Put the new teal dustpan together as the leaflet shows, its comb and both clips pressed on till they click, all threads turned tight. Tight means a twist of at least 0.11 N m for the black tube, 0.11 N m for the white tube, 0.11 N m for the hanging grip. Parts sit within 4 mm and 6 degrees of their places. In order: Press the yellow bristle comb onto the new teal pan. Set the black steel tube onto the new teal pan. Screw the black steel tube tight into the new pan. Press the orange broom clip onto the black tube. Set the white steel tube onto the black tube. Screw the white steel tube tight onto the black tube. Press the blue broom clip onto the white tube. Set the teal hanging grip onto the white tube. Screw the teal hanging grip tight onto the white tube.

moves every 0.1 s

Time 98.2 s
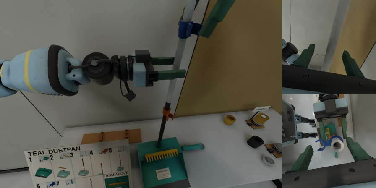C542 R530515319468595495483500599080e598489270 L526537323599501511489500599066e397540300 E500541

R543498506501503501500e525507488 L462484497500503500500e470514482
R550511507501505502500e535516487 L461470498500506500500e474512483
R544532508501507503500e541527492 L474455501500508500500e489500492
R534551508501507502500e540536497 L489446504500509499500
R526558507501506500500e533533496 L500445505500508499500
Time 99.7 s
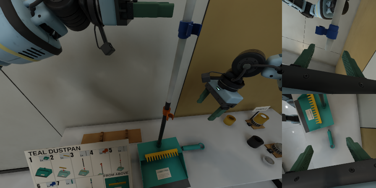C541 R567591325479598502491496599080e629526269 L516505324600500492508501600066e396535299 E500541

R509562503501499496500
R509564502501500496500
R509563502501501496500e497530511
R509563502500501496500
R509564501500501495500
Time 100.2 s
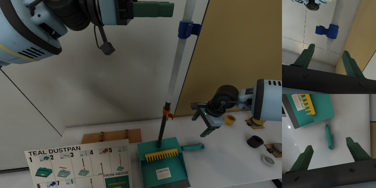C542 R573629327487599503490496599080e628542275 L516504324600500493507501600066e396534299 E500541

R509564501500501494500e489534514
R508562501499500494500e487535514
R507557501499500494500e483530516
R506550501499500494500e482524515
R503537501500500496500e485518511
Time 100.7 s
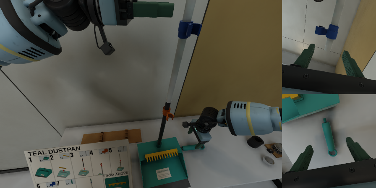C542 R577661327499600500490499600080e619558284 L516505324600500493507501600066e396534299 E500541

R502524500500500497500
R501511499
hold
hold
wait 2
L500501501
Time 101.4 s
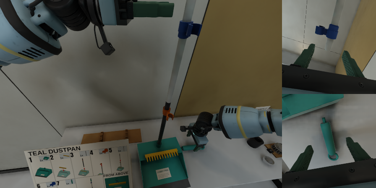C542 R577667327501600500490500600080e617561286 L516505324600500493507501600066e396534299 E500541

hold
hold
hold
R499507500500500500470
R499514499
R498522498499500501500
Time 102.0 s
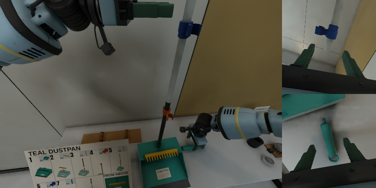C542 R577670327501600500490500600060e616563286 L516505324600500493507501600066e396535299 E500541

R498527499
R498527499
R499523499
R500517500
R500511500
